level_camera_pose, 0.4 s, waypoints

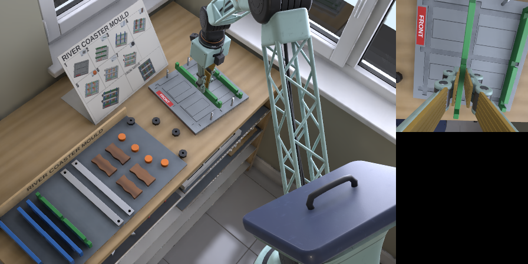R 148 1390 1149, -1 100 -2, 74 2 67, 11. Camera 2289, 8 83 56, 100 -9 0
R537847537499600498574502567011

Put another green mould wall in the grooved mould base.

R539855540500600500575500566000
